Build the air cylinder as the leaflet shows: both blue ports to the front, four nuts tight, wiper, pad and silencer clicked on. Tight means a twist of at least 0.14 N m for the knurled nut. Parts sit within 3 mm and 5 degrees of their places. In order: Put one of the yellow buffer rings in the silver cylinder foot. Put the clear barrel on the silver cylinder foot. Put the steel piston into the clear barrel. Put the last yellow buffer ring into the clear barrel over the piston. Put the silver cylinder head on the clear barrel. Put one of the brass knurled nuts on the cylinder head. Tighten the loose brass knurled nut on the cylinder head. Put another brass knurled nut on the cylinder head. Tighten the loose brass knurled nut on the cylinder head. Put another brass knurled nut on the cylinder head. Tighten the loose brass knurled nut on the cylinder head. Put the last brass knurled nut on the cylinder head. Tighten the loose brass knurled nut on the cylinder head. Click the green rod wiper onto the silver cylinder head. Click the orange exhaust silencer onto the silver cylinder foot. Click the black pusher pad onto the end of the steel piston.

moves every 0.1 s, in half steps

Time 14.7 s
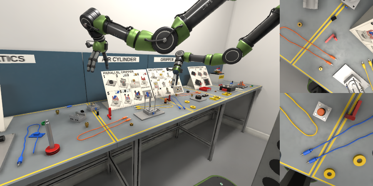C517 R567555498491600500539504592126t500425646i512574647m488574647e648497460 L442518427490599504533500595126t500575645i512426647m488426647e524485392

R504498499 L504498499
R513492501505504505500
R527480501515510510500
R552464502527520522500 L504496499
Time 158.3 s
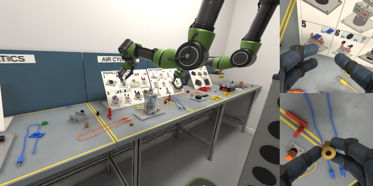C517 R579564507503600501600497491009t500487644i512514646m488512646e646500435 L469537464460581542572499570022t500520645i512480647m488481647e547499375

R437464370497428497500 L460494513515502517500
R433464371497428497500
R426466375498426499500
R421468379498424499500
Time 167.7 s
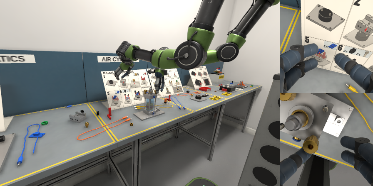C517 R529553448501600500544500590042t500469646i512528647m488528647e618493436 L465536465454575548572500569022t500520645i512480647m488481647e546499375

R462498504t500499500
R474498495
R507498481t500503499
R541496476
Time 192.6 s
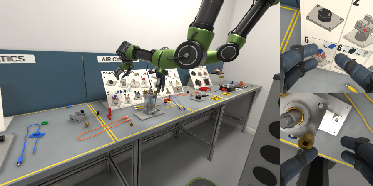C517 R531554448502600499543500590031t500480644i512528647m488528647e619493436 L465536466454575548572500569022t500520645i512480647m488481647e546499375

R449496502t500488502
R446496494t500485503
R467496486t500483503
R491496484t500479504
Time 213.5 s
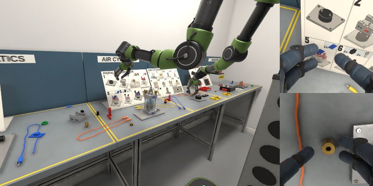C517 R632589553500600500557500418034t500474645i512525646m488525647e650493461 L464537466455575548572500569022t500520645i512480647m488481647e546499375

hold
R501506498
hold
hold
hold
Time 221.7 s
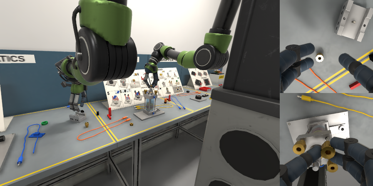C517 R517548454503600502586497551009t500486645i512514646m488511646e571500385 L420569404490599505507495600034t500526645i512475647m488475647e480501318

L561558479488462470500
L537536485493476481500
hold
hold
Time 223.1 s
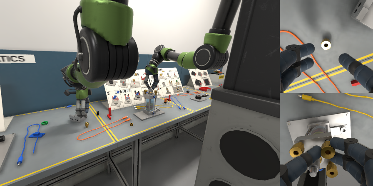C517 R517551454501600501585499552009t500486645i512514646m488511646e571500386 L426575402500600500493500600034t500526645i512475647m488475647e481501318

R501518498501524502500
R500510500500548500500
R500502500500568500500
R500500500502574499500
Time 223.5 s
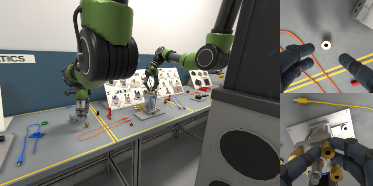C517 R517553454501600500594499534009t500486645i512513646m488511646e573500383 L426575401500600500493500600034t500526645i512475647m488475647e481501318

R500500500502556501500
hold
R500500500501514502500
hold
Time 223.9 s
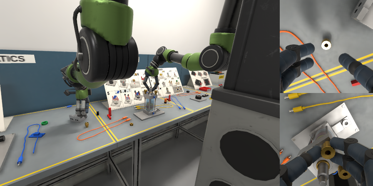C517 R517553454501600501599499510009t500486645i512513646m488511646e575501379 L426575402500600500493500600034t500526645i512475647m488475647e481501318

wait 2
Rt500508497i500493497m500494497
R500498500t500503499i500498499m500498499
Rt500499500i500501500m500501500
R503500497t500498500i500502500m500502500
R514500490t500496500i500503500m500503500
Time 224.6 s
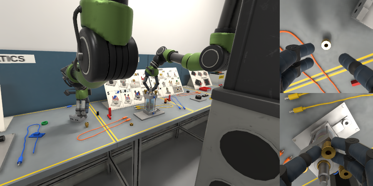C517 R517553454500600501600500509013t500485645i512515646m488513646e575501379 L426575402500600500493500600034t500526645i512475647m488475647e481501318

R524498483498500501500t500496500i500504500m500504500
R532498487t500487500i500512500m500513500
R531496500t500486499m500513500
R524498512t500488499
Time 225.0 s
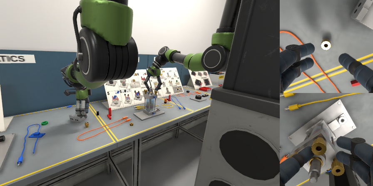C517 R521553453500600500600500509035t500472645i512525646m488523646e576501376 L426575402500600500493500600034t500526645i512475647m488475647e481501318

R514498521t500493499
R509500526t500497500m500502501
R511500526t500501500
R518498520t500504500
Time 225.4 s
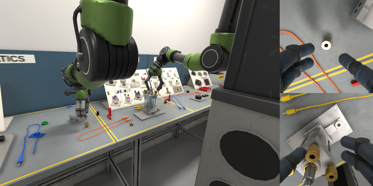C517 R523553457500600500600500509048t500463645i512528646m488528647e575501379 L426575402500600500493500600034t500526645i512475647m488475647e481501318

R527498513t500505500
R525498514t500507500
R515500517t500509500
R487500506t500511500
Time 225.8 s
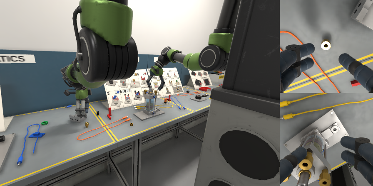C517 R526553460500600500600500509046t500465646i512528646m488528647e575501380 L426575402500600500493500600034t500526645i512475647m488475647e481501318

R460500490t500509499
R458498462t500503500
R474498443t500499500
R499500452
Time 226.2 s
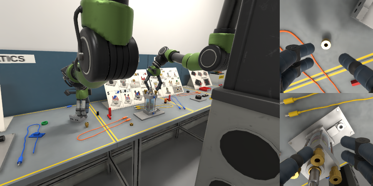C517 R520553456500600500600500509039t500472645i512528646m488528647e575501379 L426575402500600500493500600034t500526645i512475647m488475647e481501318

R516498477t500499500
R518498503
R512500520
R509500526
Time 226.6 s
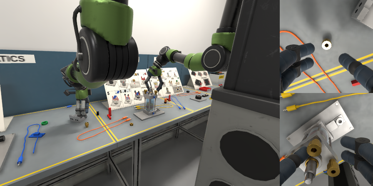C517 R522553454500600500600500509043t500468646i512528646m488528647e576501377 L426575401500600500493500600034t500526645i512475647m488475647e481501318

R514500527
R523500523t500506499
R530500517t500507499
R530500517t500509499
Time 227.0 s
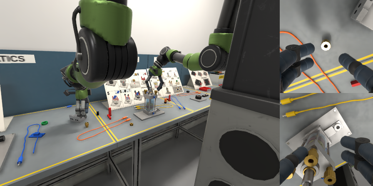C517 R524553458500600500600500509046t500465646i512528646m488528647e575501380 L426575402500600500493500600034t500526645i512475647m488475647e481501318

R519500516t500511498
R489500505t500511498
R460498490t500508499
R457498464t500501500
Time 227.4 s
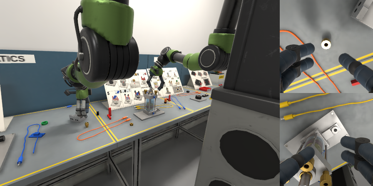C517 R524553460500600500600500509035t500476644i512528646m488528647e574501381 L427575402500600500493500600034t500526645i512475647m488475647e481501318

R474498445t500496501
R499500451t500494501
R517500472t500496500
R518498499t500498500
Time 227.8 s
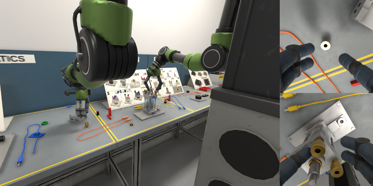C517 R521553453500600500600500509040t500471645i512528646m488528647e576501377 L426575402500600500493500600034t500526645i512475647m488475647e481501318

R513498517
R509500526
R512500530t500504500
R521500525
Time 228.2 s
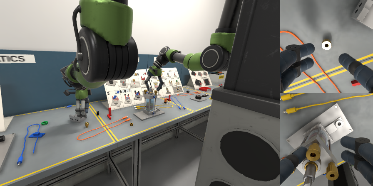C517 R522553456500600500600500509046t500465646i512528646m488528647e575501379 L426575401500600500493500600034t500526645i512475647m488475647e481501318

R528500517t500508499
R527500515t500509499
R519500516t500511498
R489500505t500511498
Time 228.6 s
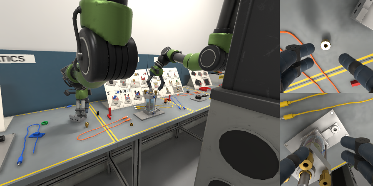C517 R526553460500600500600500509042t500469646i512528646m488528647e575501380 L426575402500600500493500600034t500526645i512475647m488475647e481501318

R460498490t500508498
R457498464t500501500
R474498445t500497501
R499500452t500495501
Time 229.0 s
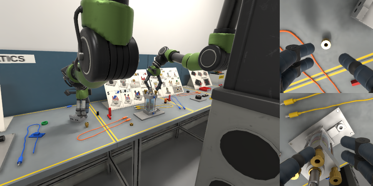C517 R520553457500600500600500509037t500474645i512528646m488528647e575501380 L426575402500600500493500600034t500526645i512475647m488475647e481501318

R517498472t500497501
R518498499
R513498517t500499500
R509500526
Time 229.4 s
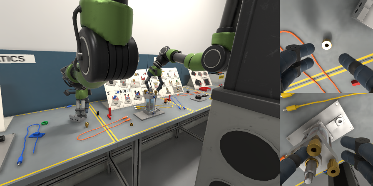C517 R522553454500600500600500509044t500467646i512528646m488528647e576501377 L426575401500600500493500600034t500526645i512475647m488475647e481501318

R512500530t500503499
R521500523t500506499
R530500517t500508499
R528500517t500509499
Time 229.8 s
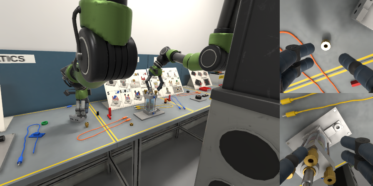C517 R524553458500600500600500509047t500464646i512528646m488528647e575501380 L426575402500600500493500600034t500526645i512475647m488475647e481501318

R519500516t500511498
R489500505t500511498
R460498490t500507499
R457498464t500501500
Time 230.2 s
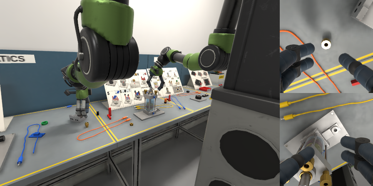C517 R524553460500600500600500509036t500475644i512528646m488528647e574501381 L427575402500600500493500600034t500526645i512475647m488475647e481501318

R474498445t500497501
R499500452t500495501
R517500472t500497500
R518498499t500498500
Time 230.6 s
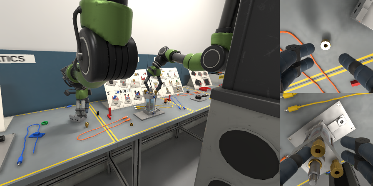C517 R521553453500600500600500509040t500471645i512528646m488528647e576501377 L426575402500600500493500600034t500526645i512475647m488475647e481501318

R513498517
R509500526
R512500530t500504500
R521500523t500506499
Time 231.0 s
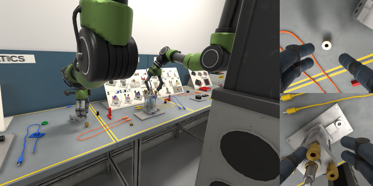C517 R522553456500600500600500509046t500465646i512528646m488528647e575501379 L426575401500600500493500600034t500526645i512475647m488475647e481501318

R530500517t500508499
R527500515t500509499
R519500516t500511499
R489500505t500511498
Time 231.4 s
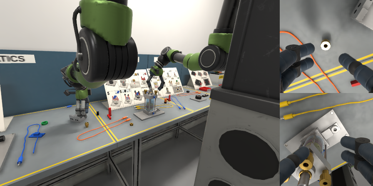C517 R526553460500600500600500509042t500469646i512528646m488528647e575501380 L426575402500600500493500600034t500526645i512475647m488475647e481501318

R461498494t500508498
R456498489t500502499
R469498492t500497501
Rt500495501
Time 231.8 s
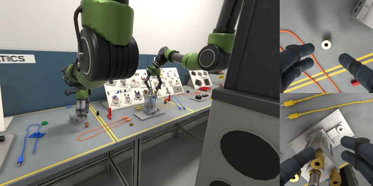C517 R520553459500600500600500509036t500475644i512528646m488528647e574500382 L426575402500600500493500600034t500526645i512475647m488475647e481501318

hold
hold
hold
Rt500499500
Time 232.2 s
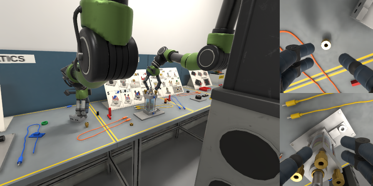C517 R520553459500600500600500509039t500472645i512528646m488528647e574500382 L426575402500600500493500600034t500526645i512475647m488475647e481501318

hold
R502500485
R503500460
R509498452
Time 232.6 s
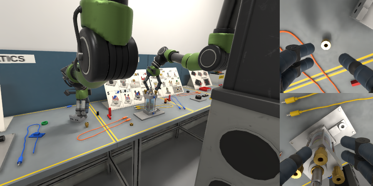C517 R520553456500600500600500509040t500471645i512528646m488528647e574501380 L426575402500600500493500600034t500526645i512475647m488475647e481501318

R518498466
R519498493
R514498513
R508500523
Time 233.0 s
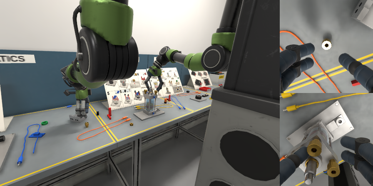C517 R522553454500600500600500509044t500467646i512528646m488528647e576501377 L426575401500600500493500600034t500526645i512475647m488475647e481501318

R510500528
R518500526t500505500
R526500520t500507500
R529500515t500508499
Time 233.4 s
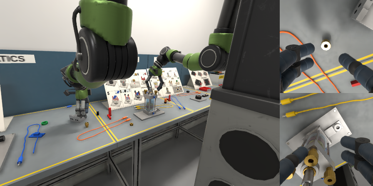C517 R524553458500600500600500509046t500465646i512528646m488528647e575501380 L426575402500600500493500600034t500526645i512475647m488475647e481501318

R526500518t500510499
R505500511t500511498
R473498499t500510498
R456498477t500504499
